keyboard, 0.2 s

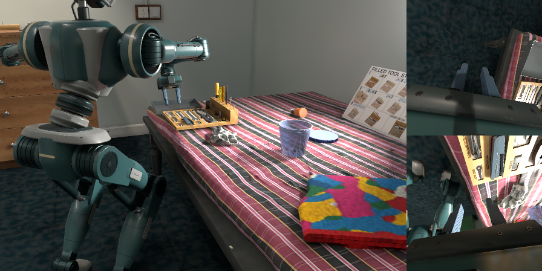R -141 442 1663, 18 86 -48, 95 -2 32, 48. L -551 393 1834, 12 94 32, 93 -22 29, 28. Base. Camera 575, 0 34 94, 100 0 0

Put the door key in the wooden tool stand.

R> a21 r35 s28 z22
